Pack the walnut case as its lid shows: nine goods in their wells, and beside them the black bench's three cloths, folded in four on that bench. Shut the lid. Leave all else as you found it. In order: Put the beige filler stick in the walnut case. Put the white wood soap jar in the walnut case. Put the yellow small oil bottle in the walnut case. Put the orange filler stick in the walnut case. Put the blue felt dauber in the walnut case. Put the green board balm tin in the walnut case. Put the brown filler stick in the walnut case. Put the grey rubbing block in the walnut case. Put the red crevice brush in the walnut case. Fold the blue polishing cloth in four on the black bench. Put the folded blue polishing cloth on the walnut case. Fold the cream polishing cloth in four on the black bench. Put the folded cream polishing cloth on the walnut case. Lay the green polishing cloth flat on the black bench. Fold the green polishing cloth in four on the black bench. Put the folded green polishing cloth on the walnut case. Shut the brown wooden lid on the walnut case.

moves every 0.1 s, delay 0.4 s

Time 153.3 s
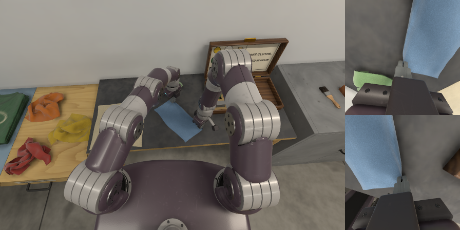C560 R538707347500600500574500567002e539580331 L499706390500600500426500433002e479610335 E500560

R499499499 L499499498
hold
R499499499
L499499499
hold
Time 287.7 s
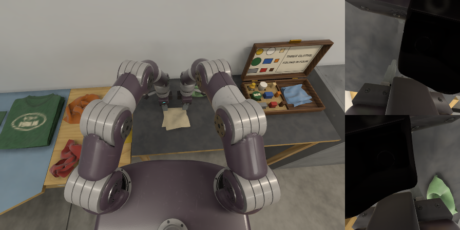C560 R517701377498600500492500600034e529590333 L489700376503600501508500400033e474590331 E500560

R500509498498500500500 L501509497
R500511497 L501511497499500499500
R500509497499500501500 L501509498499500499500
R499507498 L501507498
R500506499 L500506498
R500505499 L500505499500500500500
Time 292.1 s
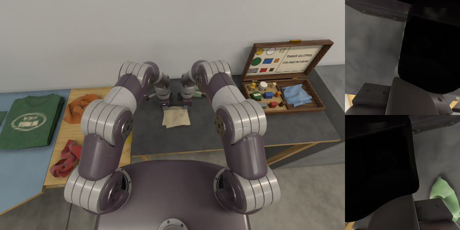C560 R517702375497600499492500600005e530590332 L489701374504600500508500400004e474590331 E500560

R505471493 L504471493
R505471493 L505471494
R506472494 L505472494
R509471494 L508471495
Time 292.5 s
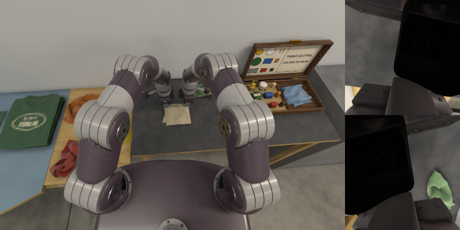C560 R519691374497600500492500600004e531578328 L491690372504600501508501400004e475578326 E500560

R511471494 L510471494499500499500
R513472494 L512471494
R515473494 L514472495
R515473495 L514473495
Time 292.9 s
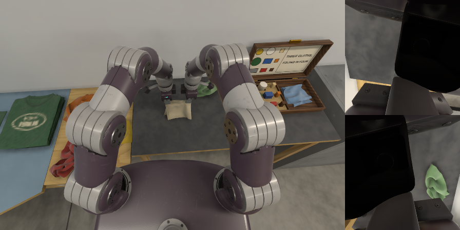C560 R521678371497600500492500600004e534568323 L494677369504600501508501400004e475569322 E500560

R514473495 L514473495
R512477495 L512477496
R509483496 L508483497
R505490498 L504490498
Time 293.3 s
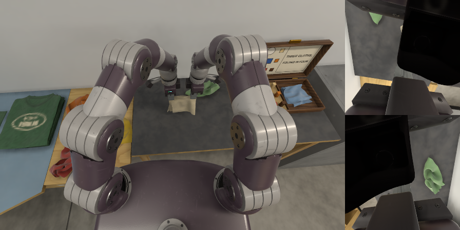C560 R526668370496600500492500600004e537561320 L498667368505600501508500400004e476564318 E500560

hold
hold
hold
hold
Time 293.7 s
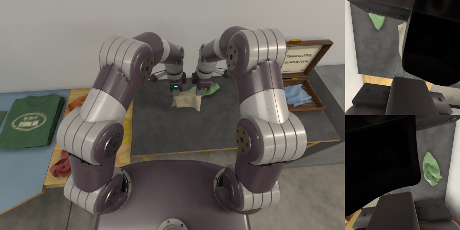C560 R531657368496600500492500600004e540555315 L504656367505600501508500400004e477559314 E500560

hold
hold
hold
hold
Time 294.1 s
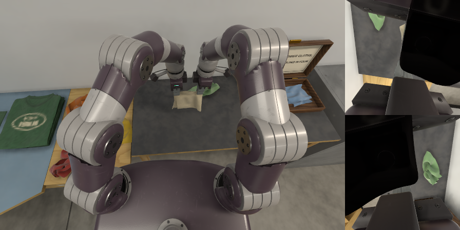C560 R531657368497600500492500600004e540555314 L504656366505600500508500400004e477559314 E500560

hold
hold
hold
hold
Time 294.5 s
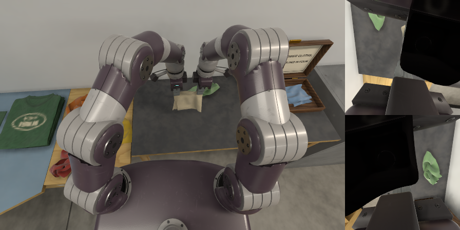C560 R531657368497600500492500600004e540555315 L504656366505600500508500400004e477559314 E500560

hold
hold
hold
hold
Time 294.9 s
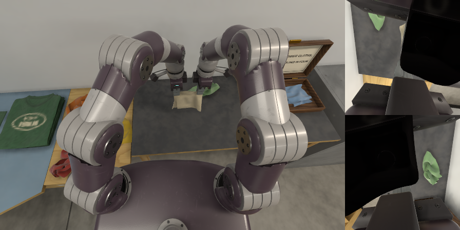C560 R531657368497600500492500600004e540555315 L504656366505600500508500400004e477559314 E500560

hold
B500498500
B501493500
B502486500
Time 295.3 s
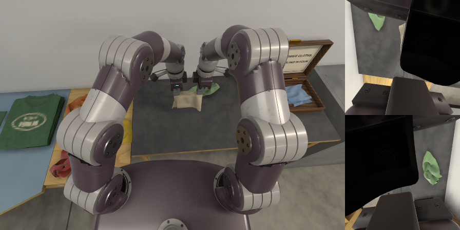C560 R531657368497600500492500600004e540555315 L504656366505600500508500400004e477559314 E500560

B502480500
B502473500
B503467500
B504461501
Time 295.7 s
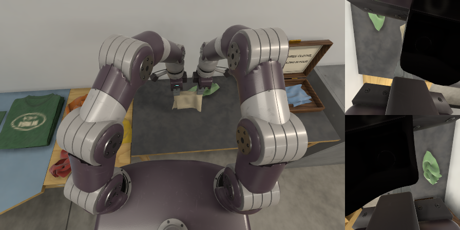C560 R532657368497600500492500600004e543555315 L504656367506600500508500400004e479559315 E500560

L501499499 B505456501
B505451500
B505447500
B506442501
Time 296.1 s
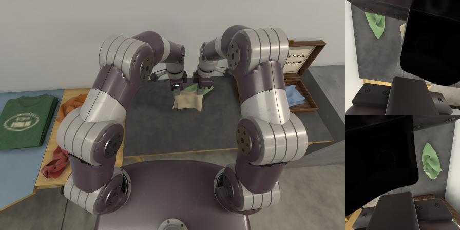C560 R532657368497600500492500600004e541555315 L504656367505600500508500400004e478559314 E500560

B507438501
B507435501
B507433500
B507430500
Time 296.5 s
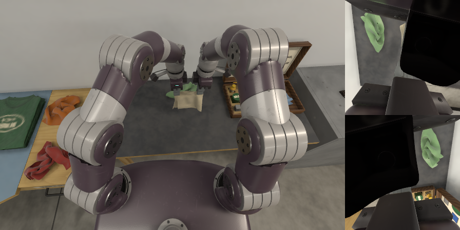C560 R532657368497600500492500600004e544555315 L504656366505600500508500400004e481559314 E500560

B507429501
B507427501
B507428500
B508427500
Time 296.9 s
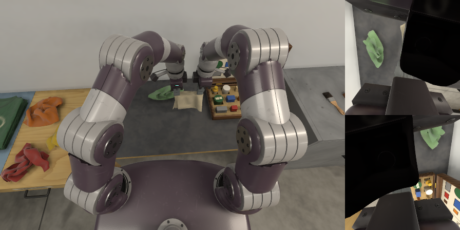C560 R532657368497600500492500600004e541555315 L504656367505600500508500400004e478559314 E500560

B508429501
B507429501
B507432501
B507435501
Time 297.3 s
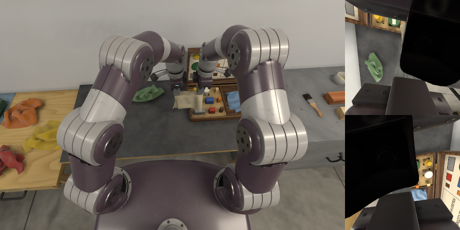C560 R531657368497600500492500600004e541555315 L504656367505600500508500400004e477559314 E500560

B506439500
B505443500
B505447501
B505451501
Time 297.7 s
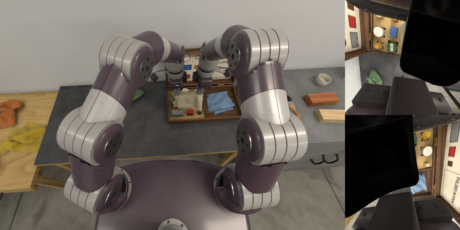C560 R531657368497600500492500600004e540555314 L504656366505600500508500400004e477559314 E500560

B505457500
B504462500
B503468500
B503473500
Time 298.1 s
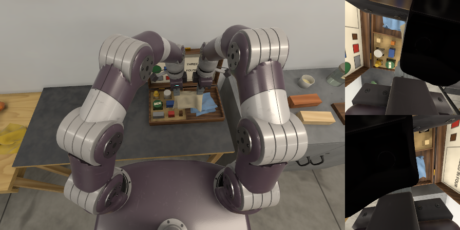C560 R531657368497600500492500600004e542555315 L504656366505600500508500400004e479559314 E500560

B502480500
B501487500
B501494500
hold
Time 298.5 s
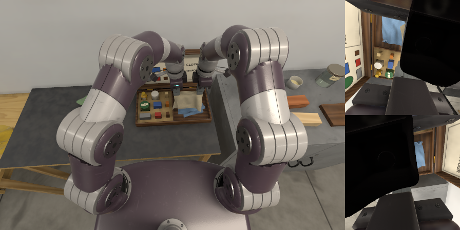C560 R531657368496600499492500600004e539555314 L503656366505600500508500400004e476559314 E500560

hold
hold
hold
hold
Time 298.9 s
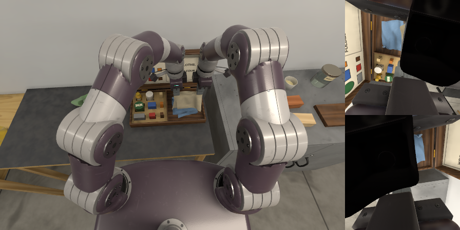C560 R531657368496600500492500600004e539555315 L503656366505600500508500400004e476559314 E500560

R500499499
hold
hold
hold
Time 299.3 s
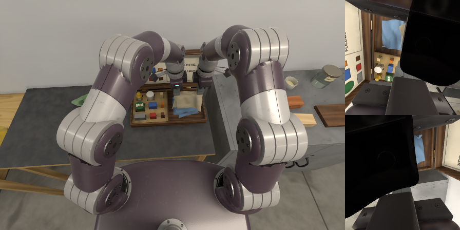C560 R531657368497600500492500600004e541555315 L504656366505600500508500400004e478559314 E500560

hold
hold
hold
hold
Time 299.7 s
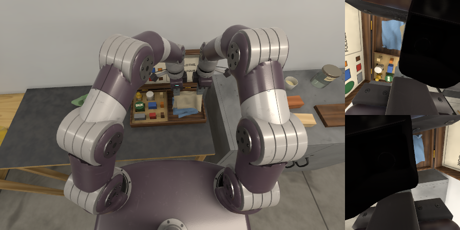C560 R531657368497600500492500600004e540555315 L504656366505600500508500400004e477559314 E500560

hold
hold
Re501505498 Le500500501
hold
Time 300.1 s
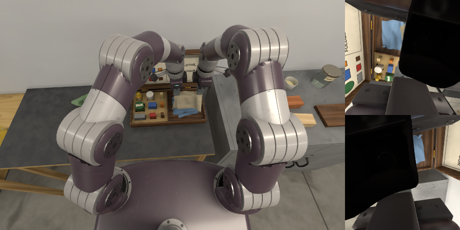C560 R531657368497600500492500600004e540555315 L504656366505600500508500400004e477559314 E500560

hold
R501502509502500500500 L500502508502500500500
R502505519504500500500 L501506518504500500500
R502507526506500500500 L501508526506500501500
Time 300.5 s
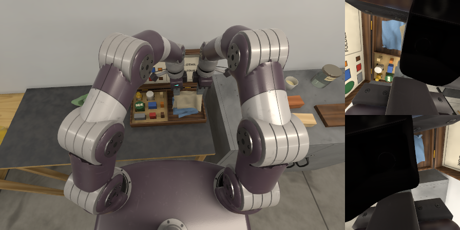C560 R531656368497600500492500600004e540555314 L504656366505600500508500400004e477558314 E500560

R502508529507500501500 L501508529507500501500
R503509528507500501500 L501509528507500500500
R503509525507500500500 L501510525506500500500
R501510521505500500500 L500510521505500501500
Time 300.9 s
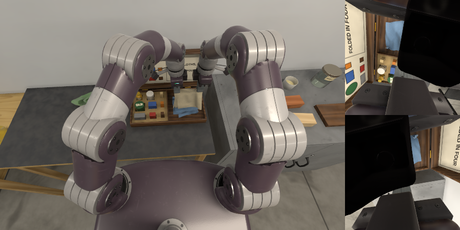C560 R532659375496600504492496600004e541558317 L504658374505600505508504400004e478562318 E500560

R500511518503500500500 L499511518504500501500
R501512517503500500500 L499513517503499500500
R501513516503500500500 L499513516503499500500
R500513511 L499512511
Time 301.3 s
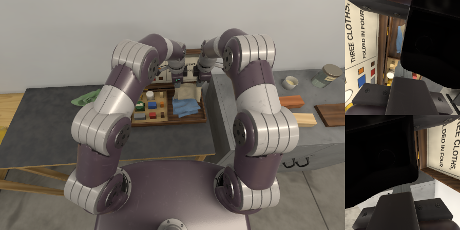C560 R533663386495599512492488599004e541565323 L505662385504599512508512401004e479569323 E500560

R500512505502500500500 L499512505502500500500
R500511500503500500500 L499512500502500500500
R500511497 L499511496503500500500
R499510494503500500500 L498511494503500500500
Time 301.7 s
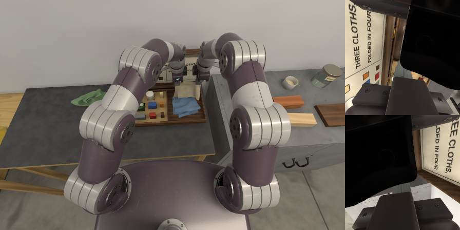C560 R533669393495599514492486599004e541570326 L505668391504599515508515401003e480575326 E500560

R498509493504500500500 L497510493503500501500
R498509492504500500500 L497509492504500501500
R498509491503500500500 L497509490504500500500
R498510489504500500500 L498509489504500500500
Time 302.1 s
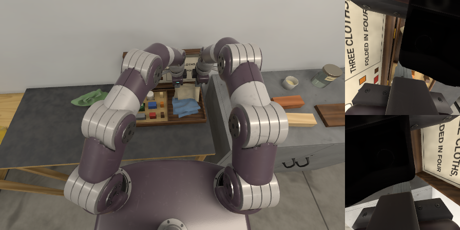C560 R533675393494598518492482598004e541573328 L505674391504598518508518402003e481578327 E500560

R498510488504500500500 L498510488504500501500
R499511487504500500500 L498511487504500501500
R499511487504500500500 L498511487503500500500
R499511488504500500500 L499510487503500500500
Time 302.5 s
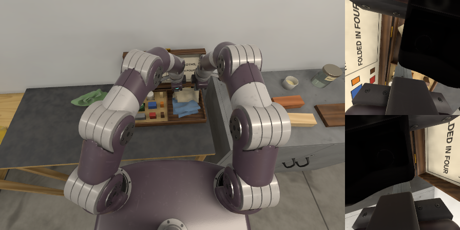C560 R532679389494597523492477597004e540573326 L504678387503597524508523403003e481577325 E500560

R499511488503500500500 L498511487504500500500
R499511487503500500500 L498511488504500500500
R498510487504500500500 L499511487504500501500
R499510487504500500500 L499510487504500501500
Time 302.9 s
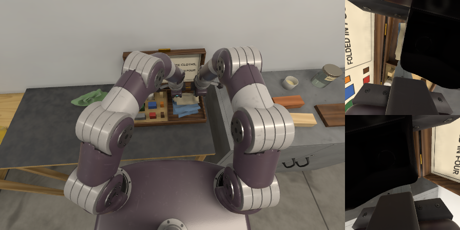C560 R532683385494596528493472596004e540573325 L504683383503596528508528404003e482577323 E500560

R500511487504500500500 L499510487504500500500
R500510488504500501500 L499510488504500500500
R500509488505500501500 L500510488504500501500
R500510487505500500500 L500510487504500501500
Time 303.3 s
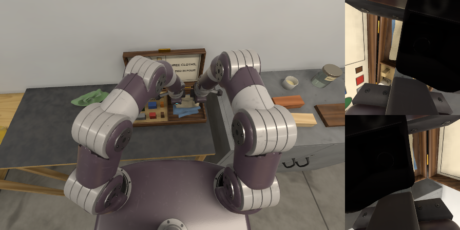C560 R531689379494594533493467594004e539575323 L504688377502594534508534406003e483579319 E500560

R500510487504500500500 L500509487505500500500
R500510488504500501500 L500509488505500500500
R501509488504500500500 L500509489504500500500
R504508488504501499500 L500508489503500500500
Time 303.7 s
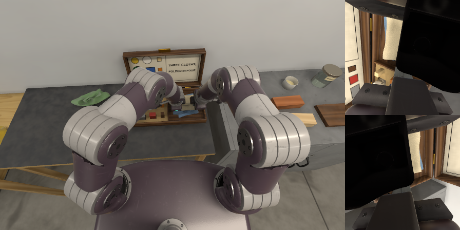C560 R531694374494592539493460592004e540581315 L504693372502592539507539408003e483584314 E500560

R502507490503500499500e500502499 L500506489503500500500
R499507490502500500500e499499504 L499506489
R498507490502500501500e500501501 L499506491502500501500e499503495
R500504493 L500504494
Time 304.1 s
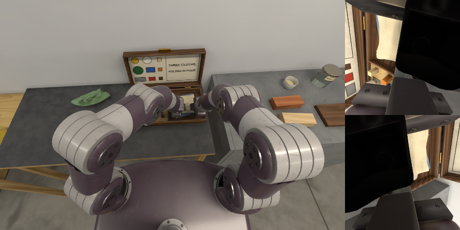C560 R532698369494590544493456589004e541588305 L504697368502589545507544411003e481590306 E500560

L500500497
hold
hold
hold
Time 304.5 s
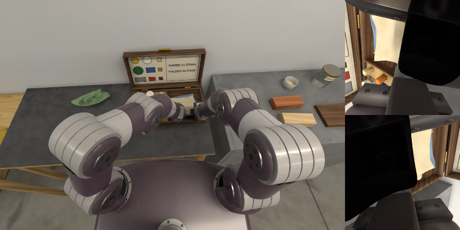C560 R532701366493588547494453588004e541589305 L504700365501588547507547412003e481593303 E500560

hold
L499500499
hold
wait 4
R500495503499500500500 L499496503499500500500e498498502
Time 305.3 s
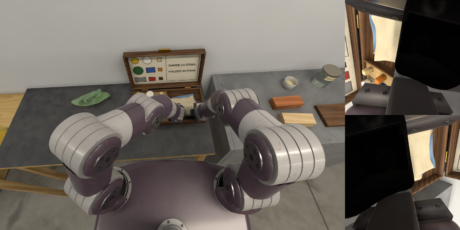C560 R532701366493588546493453588004e541589306 L504700364501588547507547412003e481593303 E500560

R500491506498500500500 L499491507498500500500e499495505
R500489507497500500500 L499489508497500500500
R499489507497501499500 L499489507497500500500
R500488507497501499500 L498488506497500500500
R500485506497500499500 L498486506497500500500
R500484505496500499500 L499485505496500500500
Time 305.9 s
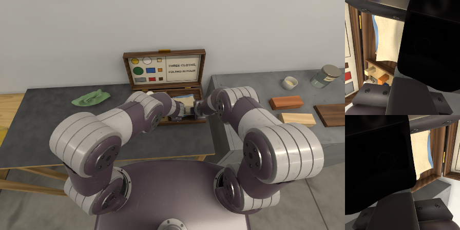C560 R532700368493589544493455589004e541588307 L504699367501589545507545411003e481593305 E500560

R500484506495500499500 L499484505495500500500
R500483506495500499500 L499483505495499499500
R500483504496500499500 L499483505495499499500
R500481502495500499500 L499482503495500500500
